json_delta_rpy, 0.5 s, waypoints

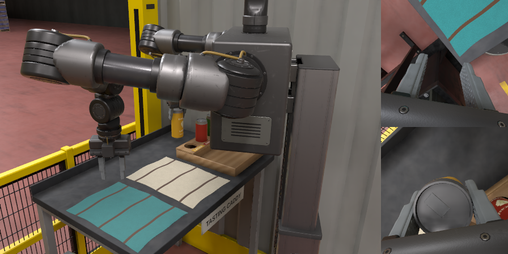R 433 -591 967, 24 -28 -93, -76 -65 0, 54. L 431 120 1026, 0 0 -100, -97 -26 0, 45. Base. Camera -8 970 1537, 22 -91 -36, -97 -23 0

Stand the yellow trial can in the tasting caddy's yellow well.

{"right": {"position": {"x": -82.2, "y": 69.5, "z": 15.1}, "rotation": {"roll": -0.3, "pitch": 0.0, "yaw": 0.5}, "grip": 0.40}, "left": {"position": {"x": -0.3, "y": 0.7, "z": 0.1}}}
